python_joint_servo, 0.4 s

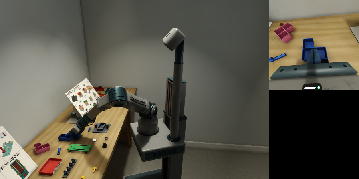R joints -47 52 -62 125 142 29 80, 620 -77 32, 70 -27 -66, -37 -93 -1, 1. Torso joints 479. Base. Camera 416 1083 771, -22 -91 -35, -97 24 -2
arm.servo_j([-0.818, 0.916, -1.090, 2.181, 2.487, 0.511, 1.388])
arm.gripper.move(0.001)
torso.move(0.479)
base.move(0.000, 0.000, 0.000)

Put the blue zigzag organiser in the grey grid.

arm.servo_j([-0.820, 0.896, -1.093, 2.182, 2.471, 0.498, 1.388])
arm.gripper.move(0.000)
